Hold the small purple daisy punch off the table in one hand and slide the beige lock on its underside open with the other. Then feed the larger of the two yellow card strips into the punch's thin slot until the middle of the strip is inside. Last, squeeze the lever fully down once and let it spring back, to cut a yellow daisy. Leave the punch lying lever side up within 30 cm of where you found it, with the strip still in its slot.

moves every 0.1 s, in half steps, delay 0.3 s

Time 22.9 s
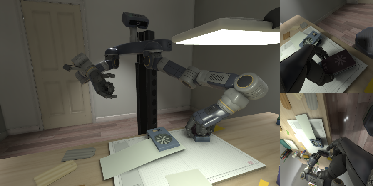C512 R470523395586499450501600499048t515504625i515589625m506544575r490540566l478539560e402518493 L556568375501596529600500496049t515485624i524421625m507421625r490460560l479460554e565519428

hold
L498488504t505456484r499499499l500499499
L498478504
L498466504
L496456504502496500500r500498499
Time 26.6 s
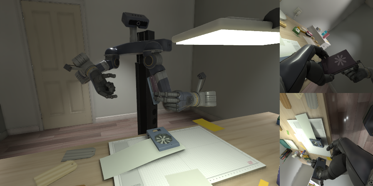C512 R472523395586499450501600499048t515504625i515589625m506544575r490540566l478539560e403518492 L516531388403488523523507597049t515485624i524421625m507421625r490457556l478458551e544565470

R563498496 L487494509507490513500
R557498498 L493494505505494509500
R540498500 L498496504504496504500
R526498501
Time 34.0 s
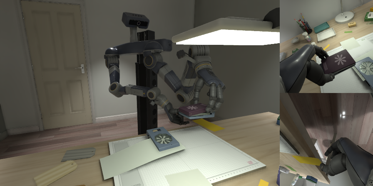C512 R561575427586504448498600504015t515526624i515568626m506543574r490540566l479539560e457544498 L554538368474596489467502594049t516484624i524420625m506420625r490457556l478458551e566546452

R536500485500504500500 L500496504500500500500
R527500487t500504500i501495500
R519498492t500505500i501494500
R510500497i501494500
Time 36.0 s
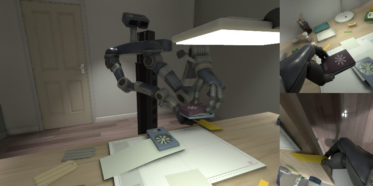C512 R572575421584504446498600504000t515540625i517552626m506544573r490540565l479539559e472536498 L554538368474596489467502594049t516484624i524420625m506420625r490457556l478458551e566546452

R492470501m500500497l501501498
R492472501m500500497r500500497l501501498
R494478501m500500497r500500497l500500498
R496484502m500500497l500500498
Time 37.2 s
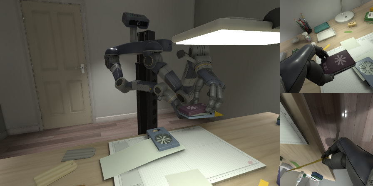C512 R570567420584504446498600504000t514542625i521551626m506545563r490542557l478542551e468536496 L554538368474596489467502594049t515484624i524420625m506420625r490457556l478458551e566546452

R486492503502504496500
R474488501507508495500e489522513
R462486500509512491500e493538527
R448480497513516487500e500546542
R434474494516520485500e507546549
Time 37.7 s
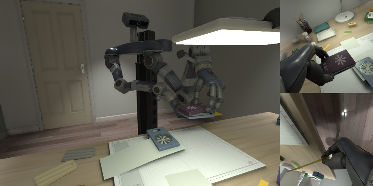C512 R567566420582503443501600507000t514543624i521551626m506545563r490543556l478542551e466539497 L554538368474596489467502594049t515484624i524420625m506420625r490457556l478458551e566546452

R427470491517522486500e515540552
R423470490518522484500e523530549
R423472490518522484500e526520541
R425474489517522486500e527508531
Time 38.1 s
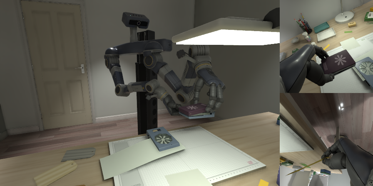C512 R553560418574503432513598518000t513543624i521550626m506545563r490543556l478542551e467549507 L554538368474596489467502594049t515484624i524420625m506420625r490457556l478458551e566546452

R427476485516520485500e524500518 L500498504
R430476481515518487500e521494508 L497498506500502500500
R432476479513516489500e516490498 L493500511500508500500
R432476477511516489500e513486491 L490504519500516500500
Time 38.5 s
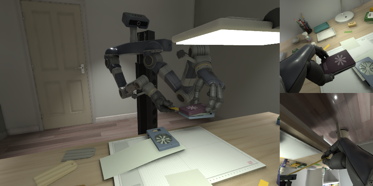C512 R537556415564504423526593526000t513543624i521550626m506545563r490543556l478542551e471552514 L554538368474596489467502594049t515484624i524420625m506420625r490457556l478458551e566546452

R434478475511516489500e515482489 L485508531500522502500
R436480476511514489500e521476486 L480510538500526502500
R444484480511512491500e523474486 L476512540500530500500
R455486486509510493500e519476486 L474512542500532500500
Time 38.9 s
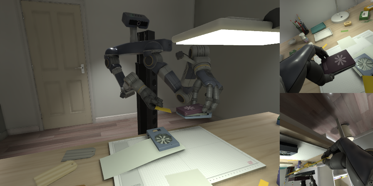C512 R521551409554507416537587532000t513543624i521550626m506545563r490543556l478542551e474551514 L552540370473596492475501597049t515484624i524420625m506420625r490457556l478458551e566547453

R467488489506508497500e515480489 L474512538500528502500t505456484
R479492492502506498500e511484491 L475512534500524502500
R490494497e506490497 L477508526500518500500
R496498502 L480504516500510500500
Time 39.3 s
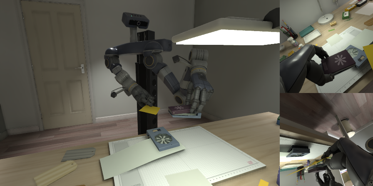C512 R509548404547511413546582535000t513543624i521550626m506545563r490543556l478542551e479546512 L547543379472596498497501600049t515484624i524420625m506420625r490457556l478458551e565550458

L483502508500504502500
L487502505
hold
L498498502500500500500
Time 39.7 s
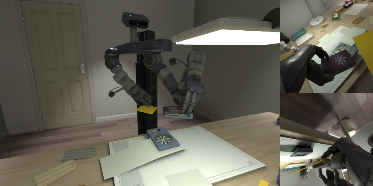C512 R507548403546511412547582534000t513543624i521550626m506545563r490543556l478542551e480544511 L542545384471596501509501600049t516484624i524420625m506420625r490457556l478458551e563553461

R500498504502500498500 L500496502
hold
R500498502500500500500
hold
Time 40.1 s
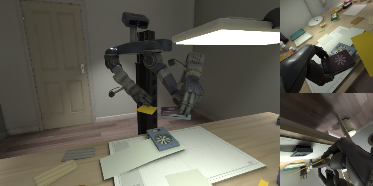C512 R507548403546511412547581534000t513543624i521550626m506545563r490543556l478542551e480544511 L540546384471596501509501600049t516484624i524420625m506420625r490457556l478458551e562554461

hold
R502498502500500498500
R504500500502500496500e511490495
R504502498507498493500e515482491
R506502499509498491500
R504502498507498493500e509482493
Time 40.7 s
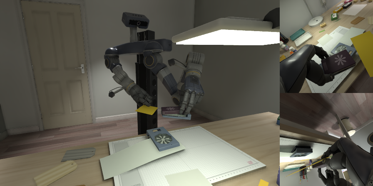C512 R507548403546511412548580536000t513543624i521550626m506545563r490543556l478542551e481543510 L541546384471596501509501600049t516484624i524420625m506420625r490457556l478458551e562554461

R504502500505498494500
hold
hold
hold
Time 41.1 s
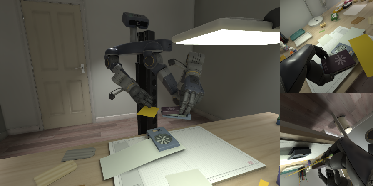C512 R509549402548513414552575541000t513543624i521550626m506545563r490543556l478542551e483539508 L541546384471596501509501600049t516484624i524420625m506420625r490457556l478458551e562554461

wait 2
R502498504
R504498502
R508498503
R508496503
R508496503
hold
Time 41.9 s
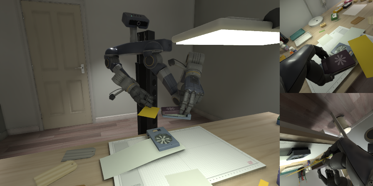C512 R509549402548513414552575541000t513543624i521550626m506545563r490543556l478542551e483539509 L541546384471596501509501600049t516484624i524420625m506420625r490457556l478458551e562554461

R502498502
hold
hold
R502498502e508492501
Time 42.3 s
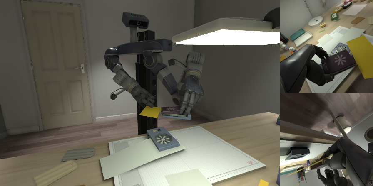C512 R511549402548514414552575541000t513543624i521550626m506545563r490543556l478542551e484539509 L541546384471596501509501600049t516484624i524420625m506420625r490457556l478458551e562554461

R506500503e514488501
R510500503e514488501
R510500501e510488501
R510498501
R510500503
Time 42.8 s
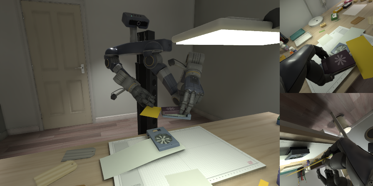C512 R512549402549513414552575541000t513543624i521550626m506545563r490543556l478542551e485537509 L541546384471596501509501600049t516484624i524420625m506420625r490457556l478458551e562554461

R508500503
R506498503
R504498502
hold
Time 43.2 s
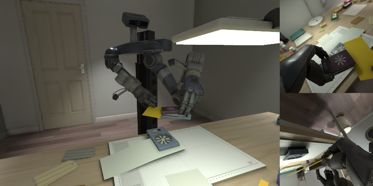C512 R514549402548513414552575541000t513543624i521550626m506545563r490543556l478542551e487536509 L541546384471596501509501600049t516484624i524420625m506420625r490457556l478458551e562554461

hold
hold
R502498502 Lt506456484i497524495m500523494
R506498503
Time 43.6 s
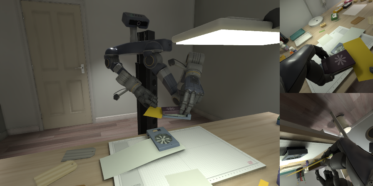C512 R515549402549513414552575541000t513543624i521550626m506545563r490543556l478542551e487536509 L541546384471596501509501600049t516484624i524420625m506420625r490457556l478458551e562554461

R510500501500498500500
R512500499500496500500
R512500497500490500500
R515500495502484498500
R513500491502482498500 Lt502456484m499521494
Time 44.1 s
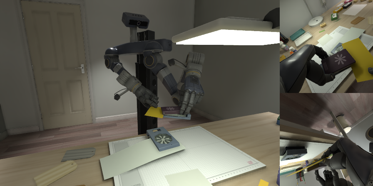C512 R516549402549514414552575541000t513543624i521550626m506545563r490543556l478542551e487535509 L541546384471596501509501600048t518484624i523420625m507421625r490457556l478458551e562554461

R513500493502482500500
R515498495500486500500
R516498498500490500500
R516500500
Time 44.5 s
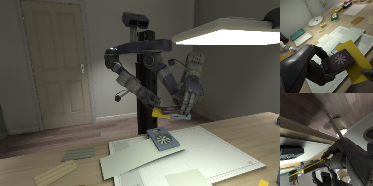C512 R520550400559514421547574548000t513543624i521550626m506545563r490543556l478542551e484531502 L541546384471596501509501600048t518484624i523420625m507421625r490457556l478458551e562554461

R514500501
R512498503 Lt501456484
R508498503
hold
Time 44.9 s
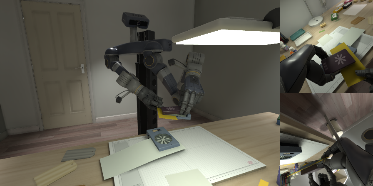C512 R523550399564515424544574551000t513543624i521550626m506545563r490543556l478542551e483529500 L541546384471596501509501600048t518484624i523420625m506421625r490457556l478458551e562554461

hold
hold
Rt504512496i498487495m500500501r500500501l500500501
Rt503500499i497498498m500499505r500499502
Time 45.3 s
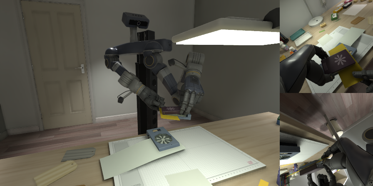C512 R525550399564515424544574551000t513543624i521550626m506545563r490543556l478542551e483529500 L541546384471596501509501600048t516484624i523420625m506421626r490457556l478458551e562554461

Rt503487500i496512500m500501507r500498505l501499504
Rt503482500i496519500m500499509r500497508l501498505
Rt505481500i496519499m500499507r500498507
Rt501490500i497511500
Rt500497500i498503500r500500502l500500502
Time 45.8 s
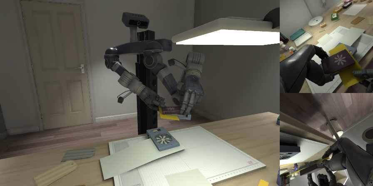C512 R525550399564515424544574551000t513538624i518555625m506545568r490542559l478541553e483529500 L541546384471596501509501600048t516484624i523420625m506421626r490457556l478458551e562554461

Ri500499501r500500502
Rl500500502
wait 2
Rl500499501
hold
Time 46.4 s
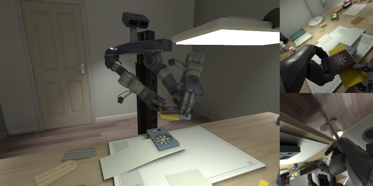C512 R525550399564515424544574551016t515525624i515569626m506543574r490540566l478539559e483529500 L541546384471596501509501600048t516484624i523420625m506421626r490457556l478458551e562554461

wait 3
R497498506
R495498510
R490498515
R486496521
R479496526
R475496534
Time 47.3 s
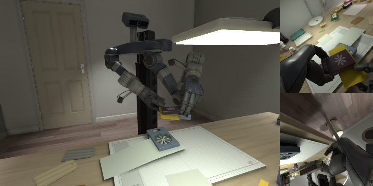C512 R524550400564515424544574551016t515525624i515569626m506543574r490540566l478539560e484530502 L541546384471596501509501600048t516484624i523420625m506421626r490457556l478458551e562554461

R468494541
R461494548
R457494552
R459494552
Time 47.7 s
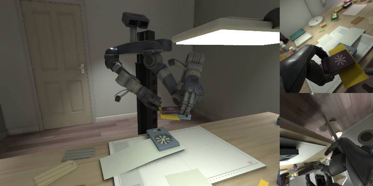C512 R520550405564515424544574551016t515525624i515569626m506543574r490540566l478539560e485533505 L541546384471596501509501600048t516484624i523420625m506421626r490457556l478458551e562554461

R465494545 Lt502457485i499524495m500522493
R475496534
R484498519
R495498508
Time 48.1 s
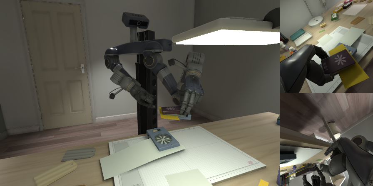C512 R510548417564515424544574551016t515525624i515569626m506543574r490540566l478539560e485541513 L541546384471596501509501600048t516484624i523420625m506421626r490457556l478458551e562554461

hold
Lt506457485i498523495m498523493
R500498504
hold
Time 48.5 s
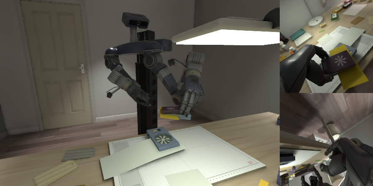C512 R507548420564515424544574551016t515525624i515569626m506543574r490540566l478539560e485542514 L541546384471596501509501600048t513484624i524421626m507420626r490457556l478458551e562554461

hold
hold
L506498499500498500500
L513500493500496500500
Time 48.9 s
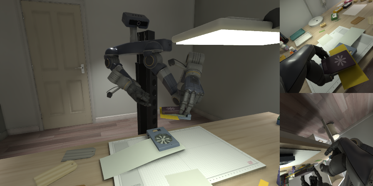C512 R507548420564515424544574551016t515525624i515569626m506543574r490540566l478539560e485542514 L541546384471596501509501600048t514484624i524421625m506420626r490457556l478458551e562554461

L523504486500494500500t506456485
L534506479498490500500e497500494
L543508472498488502500e491502487
L547510468500486502500
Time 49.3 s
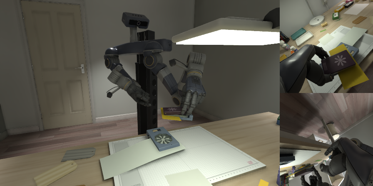C512 R507548420564515424544574551016t515525624i515569626m506543574r490540566l478539560e485542514 L543546382471596501507501600048t514484624i524421625m506420626r490457556l478458551e562553461

L550510467500486500500
L549510469498486500500t506456484
L545514470498488498500
L541518472500490496500
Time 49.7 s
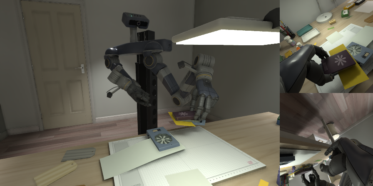C512 R507548420564515424544574551016t515525624i515569626m506543574r490540566l478539560e485542514 L552549375470596498497501600049t515484624i524421625m506421625r490457556l478458551e562553459

L533524475501492494500
L526528478499494492500
L520530484499498490500
L513530489501500490500
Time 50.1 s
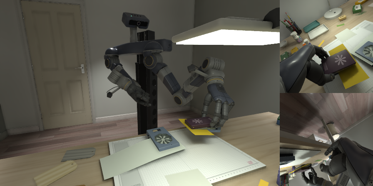C512 R507548420564515424544574551016t515525624i515569626m506543574r490540566l478539560e485542514 L563554367473596496488501599049t516484624i524421625m506421625r490457556l478458551e563551457

L507526493501500492500
L502522496
L500516500500500496500
L500512502
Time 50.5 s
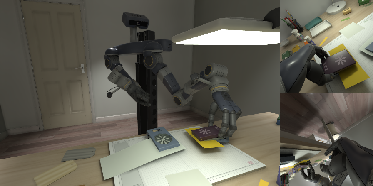C512 R507548420564515424544574551016t515525624i515569626m506543574r490540566l478539560e485542514 L567561364480598496488501599049t517484624i524421625m506421625r490457556l478458551e562552457

L500506504
L500504504t503465491i498518497m500517496
Lt501488498i499506499m500506499
L500500502t500501500i500499500m500499500
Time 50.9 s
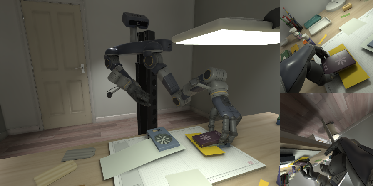C512 R507548420564515424544574551016t515525624i515569626m506543574r490540566l478539560e485542514 L567565364482598497488501599049t517484624i524421625m506421625r490457556l478458551e561553457

Lt500502500i500498500m500498500
Lt500503500i500497500m500497500
Lt500503500i500496500m500496500
Lt499512499i500489500m500489500r500502503l500501502
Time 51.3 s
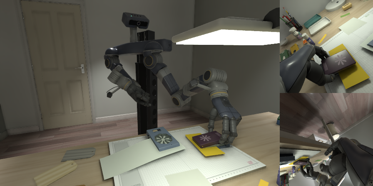C512 R507548420564515424544574551016t515525624i515569626m506543574r490540566l478539560e485542514 L567565364482598496488501599052t517487624i524419625m506420625r490457556l478458551e561553458

Lt499510500i500492500m500492500r500501503l501502505
Lt499506500i500496500m500496500r500502507l500501504
Li500501500r500501503
Lt499498500r500500502l500500502
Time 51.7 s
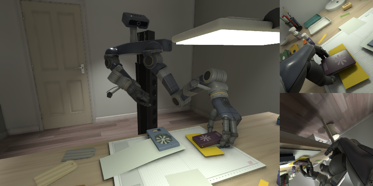C512 R507548420564515424544574551016t515525624i515569626m506543574r490540566l478539560e485542514 L567566364482598497488501599067t516494624i524411626m506412626r490458557l478459552e561553458

Lr500500502
hold
Ll500500502
Lr500500502
Lr500500502
Ll501500501
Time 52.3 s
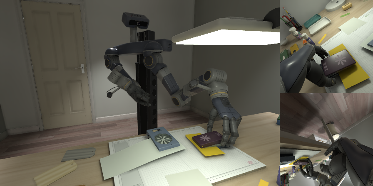C512 R507548420564515424544574551016t515525624i515569626m506543574r490540566l478539560e485542514 L567566364482598497488501599071t515496624i524410626m506411626r490459563l478460558e561553458

Lr500501501
Lr500501501
Ll500501501
L500492502
L500484504e510492499
L497474506500500498500
L497468510500498496500
L496466518501498494500
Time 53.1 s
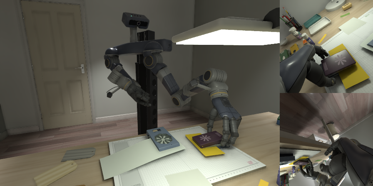C512 R507548420564515424544574551016t515525624i515569626m506543574r490540566l478539560e485542514 L567565364482598497488501599070t515496624i524410626m506411626r490460566l478461560e561553457

L495470530501498492500
L494478538503498490500e493508507
L494486538503498490500e483514504
L495490530503498492500e486510503
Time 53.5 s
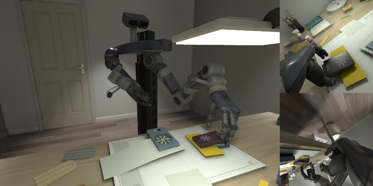C512 R507548420564515424544574551016t515525624i515569626m506543574r490540566l478539560e485542514 L566559366485599497487501599070t515496624i524410626m506411626r490460566l478461560e563552457

L496494522503500494500
hold
hold
hold
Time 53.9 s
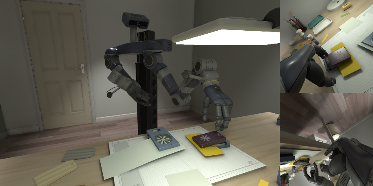C512 R507548420564515424544574551016t515525624i515569626m506543574r490540566l478539560e485542514 L565556373492600498485500599070t515496624i524410626m506411626r490460566l478461560e560554459

L500508502
L500516502
L500524502e481514506
L500530502e474518503
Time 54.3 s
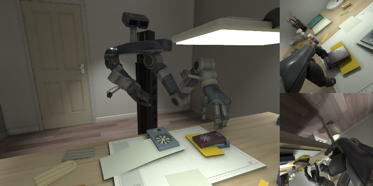C512 R507548420564515424544574551016t515525624i515569626m506543574r490540566l478539560e485542514 L565556374493600499485500599070t515496624i524410626m506411626r490460566l478461560e560554459

L500530504500502500500e477516506
L500528504m500499500
L498532502
R500500500 L498536504504500500500
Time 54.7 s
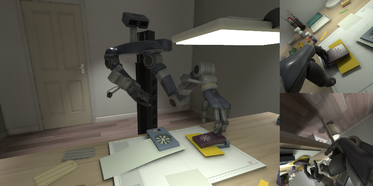C512 R507548420564515424544574551016t515525624i515569626m507543574r490540566l478539560e485542514 L565561374493600498486501599070t515496624i524410626m506411625r490460566l478461560e555558461

L498542504m500499503
L498548504m500498504
L497552506m500498505
L497556506m500497505
